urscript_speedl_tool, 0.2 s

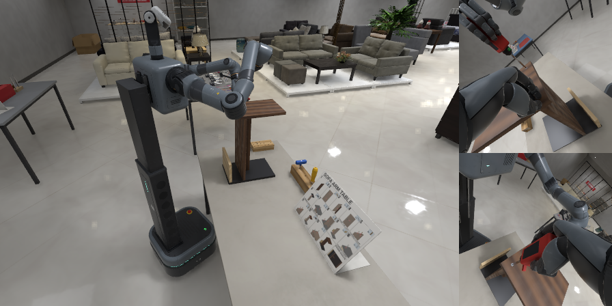R 81 421 1266, 0 100 1, -63 -1 77, 35, tips 8 25 122, 26 74 124, 6 80 125, -15 71 121. L 33 566 1450, 2 99 -12, -20 12 97, 3, tips 17 -39 122, 24 -57 124, 6 -58 124, -14 -61 120. Base. Camera 1799, -1 56 83, 100 1 0

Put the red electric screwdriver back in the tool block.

speedl(in_tool([0.002, 0.000, -0.012, 0.00, 0.00, 0.00]), a=5) # right
rq_move(202) # right
set_thumb([0.000, 0.000, 0.000]) # right
set_index([0.000, 0.000, 0.000]) # right
set_middle([0.000, 0.000, 0.000]) # right
set_ring([0.000, 0.000, 0.000]) # right
speedl(in_tool([0.000, 0.000, 0.000, 0.00, 0.00, 0.00]), a=5) # left
rq_move(233) # left
set_thumb([0.000, 0.000, 0.000]) # left
set_index([0.000, 0.000, 0.000]) # left
set_middle([0.000, 0.000, 0.000]) # left
set_ring([0.000, 0.000, 0.000]) # left
set_base([0.000, 0.000, 0.00])
